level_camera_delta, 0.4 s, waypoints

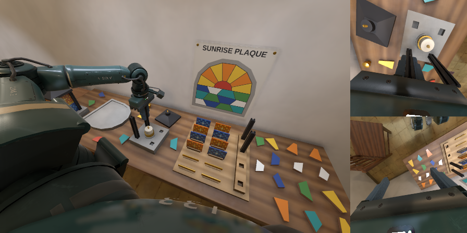R 452 127 -8, 0 100 0, -78 0 63, 110. L -139 420 465, -1 100 0, -45 0 -89, 16. Base. Head 39 42. Camera 519, 0 67 74, 100 0 0

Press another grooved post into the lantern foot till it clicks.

R500499501 L500500500499500500515 B500500500
